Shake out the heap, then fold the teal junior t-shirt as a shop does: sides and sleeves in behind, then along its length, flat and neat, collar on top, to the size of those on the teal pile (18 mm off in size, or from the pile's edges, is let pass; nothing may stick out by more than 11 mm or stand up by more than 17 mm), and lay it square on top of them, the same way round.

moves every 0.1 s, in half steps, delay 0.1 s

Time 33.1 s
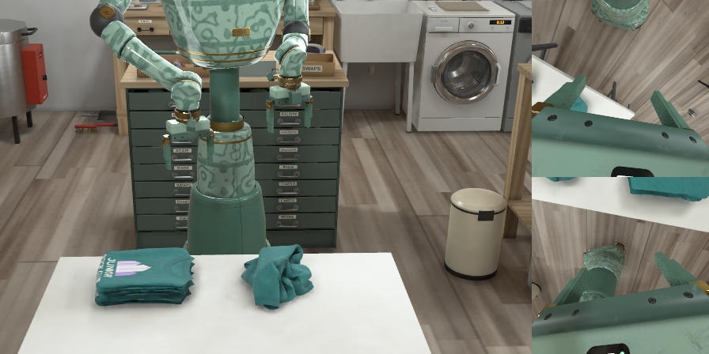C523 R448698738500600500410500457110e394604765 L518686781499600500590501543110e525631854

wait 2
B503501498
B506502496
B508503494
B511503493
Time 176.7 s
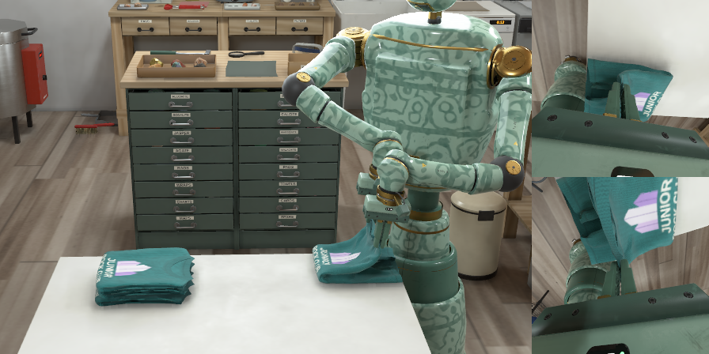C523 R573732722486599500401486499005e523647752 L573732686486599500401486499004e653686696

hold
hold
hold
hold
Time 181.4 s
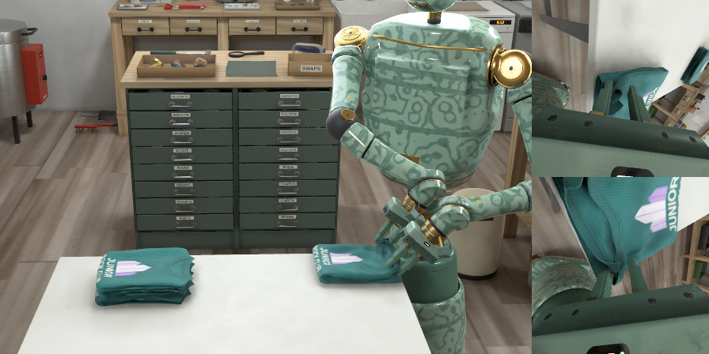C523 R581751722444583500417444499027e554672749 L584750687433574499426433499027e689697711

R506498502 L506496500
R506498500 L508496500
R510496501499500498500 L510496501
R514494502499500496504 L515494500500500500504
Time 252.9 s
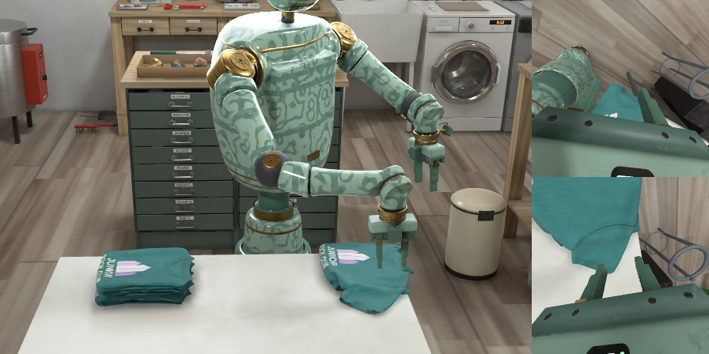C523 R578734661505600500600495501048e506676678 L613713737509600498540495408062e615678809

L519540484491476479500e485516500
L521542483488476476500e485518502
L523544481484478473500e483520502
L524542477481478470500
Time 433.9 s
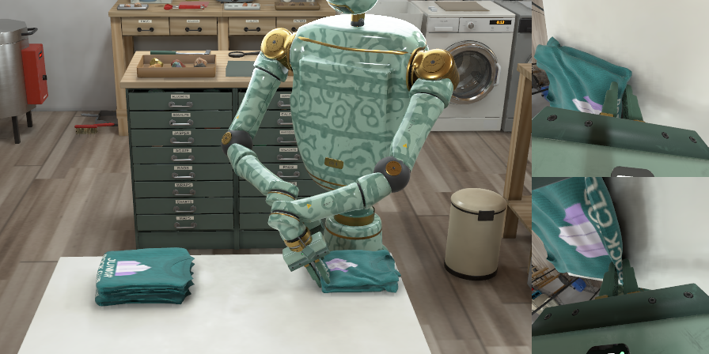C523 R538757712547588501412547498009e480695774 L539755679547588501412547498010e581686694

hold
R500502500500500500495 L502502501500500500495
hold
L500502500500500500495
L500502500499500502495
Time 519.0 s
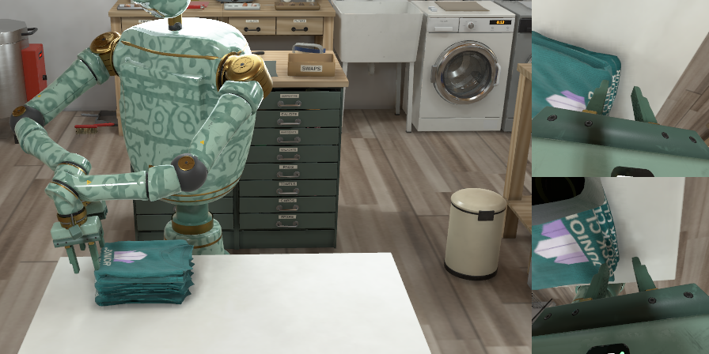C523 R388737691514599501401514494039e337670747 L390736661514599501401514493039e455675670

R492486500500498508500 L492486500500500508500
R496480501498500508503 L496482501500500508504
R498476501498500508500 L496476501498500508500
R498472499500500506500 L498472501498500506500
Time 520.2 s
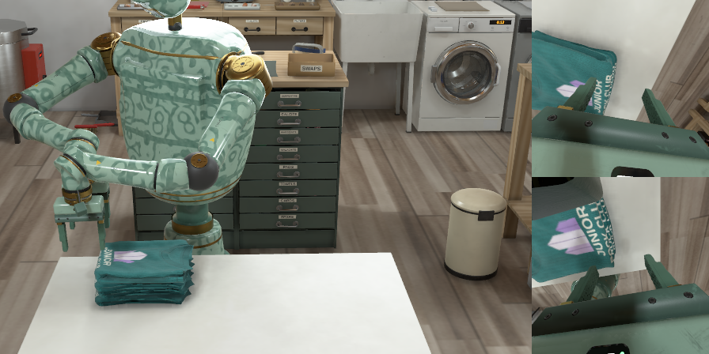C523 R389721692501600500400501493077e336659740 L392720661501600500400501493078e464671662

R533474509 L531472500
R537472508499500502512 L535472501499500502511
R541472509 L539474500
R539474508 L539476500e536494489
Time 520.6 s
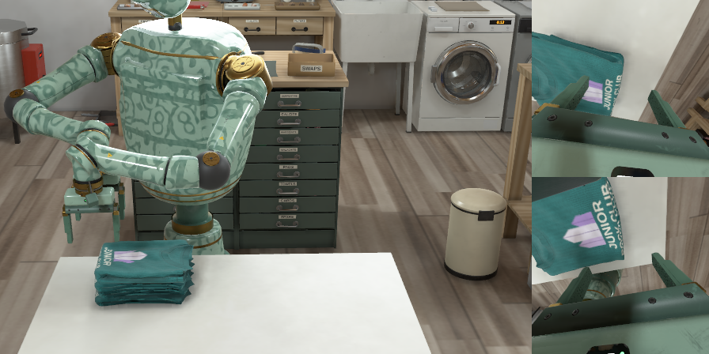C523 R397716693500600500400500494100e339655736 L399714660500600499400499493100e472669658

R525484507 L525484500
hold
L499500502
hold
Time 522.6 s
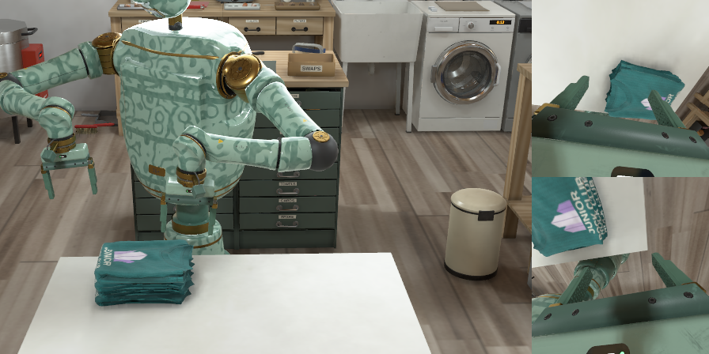C523 R376704702510599501401510493100e323649754 L456707656489599499401489494100e532659664

R470488511501500496500 L569492495499500504500
R473490508501500496500 L559492497
R480490507 L549494496499500502500
R486494505 L527496499
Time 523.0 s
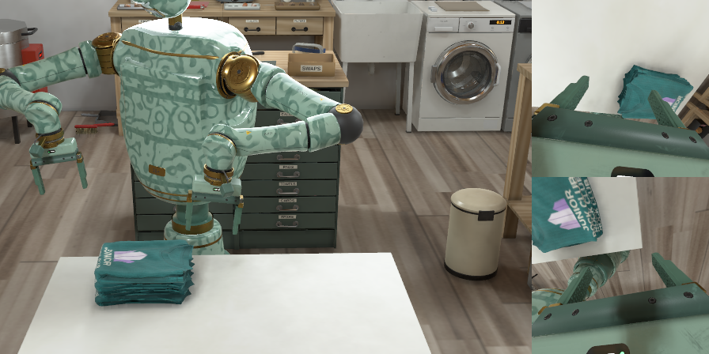C523 R369701704514599500401514493100e319648761 L471706655486599499401486494100e548642673

L510498501
hold
hold
hold
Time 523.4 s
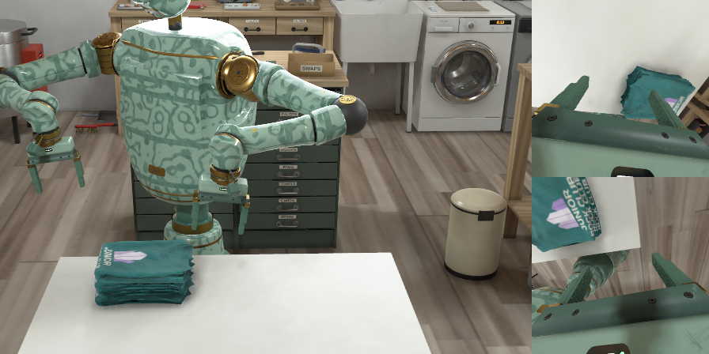C523 R368701704514599500401514493100e319647762 L472706655486599499401486494100e549640674

hold
hold
hold
hold
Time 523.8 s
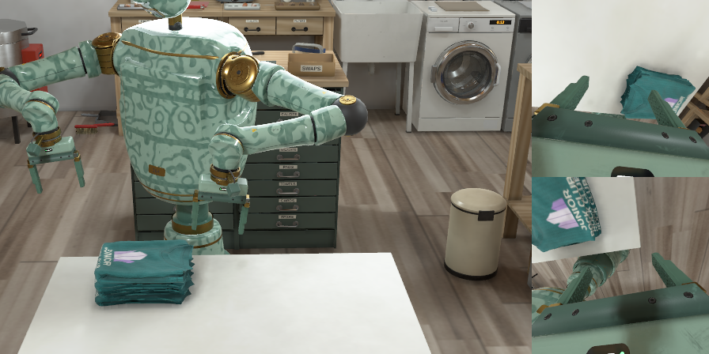C523 R368701704514599500401514493100e319647761 L472706655486599499401486494100e549640674

hold
hold
hold
hold
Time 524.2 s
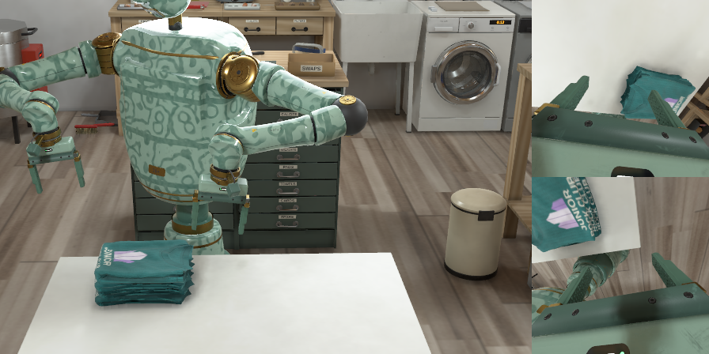C523 R368701704514599500401514493100e319647761 L472706655486599499401486494100e549640674

done
